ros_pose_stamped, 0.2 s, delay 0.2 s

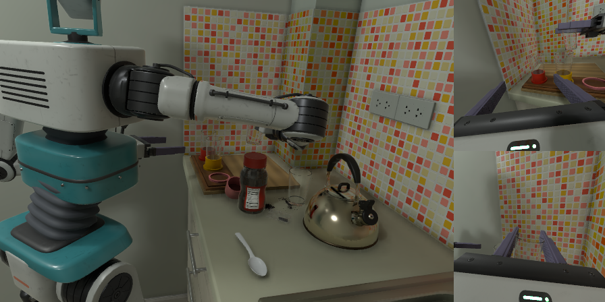R 600 -213 224, 50 86 9, 86 -48 -15, 57. L 436 26 98, 92 -36 -13, -36 -93 -1, 128. Base. Camera -403 -654 437, 84 45 -32, 48 -87 5
right_pose: {position: {x: 0.6000, y: -0.2128, z: 0.2242}, orientation: {x: -0.607, y: -0.291, z: -0.610, w: 0.418}}
right_gripper: {position: 0.0569}
left_pose: {position: {x: 0.4360, y: 0.0263, z: 0.0984}, orientation: {x: 0.737, y: -0.141, z: 0.650, w: 0.120}}
left_gripper: {position: 0.1280}
base: {forward: 0.0000, left: 0.0000, turn_left: 0.000}

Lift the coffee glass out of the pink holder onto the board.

right_pose: {position: {x: 0.6421, y: -0.1706, z: 0.1772}, orientation: {x: -0.577, y: -0.337, z: -0.639, w: 0.380}}
right_gripper: {position: 0.0474}
left_pose: {position: {x: 0.4360, y: 0.0263, z: 0.0988}, orientation: {x: 0.737, y: -0.141, z: 0.650, w: 0.121}}
base: {forward: -0.0002, left: 0.0000, turn_left: 0.000}
